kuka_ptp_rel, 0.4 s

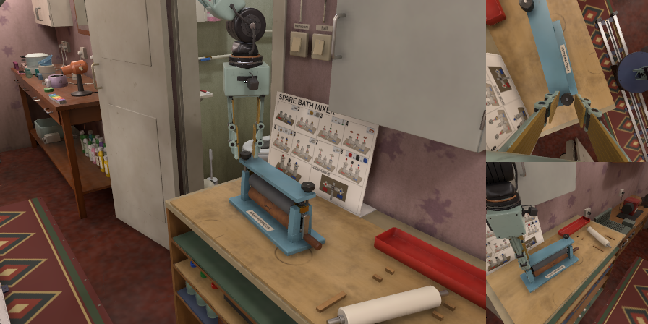R joints 19 39 94 0 47 103, 806 -272 189, 0 0 -100, -85 52 0, 42. Torso joints 164. Base. Camera 151 -1112 591, 56 73 -38, 79 -61 0

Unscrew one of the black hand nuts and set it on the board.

PTP_REL {A1 0.03, A2 0.07, A3 -0.14, A4 0.09, A5 0.25, A6 34.38}
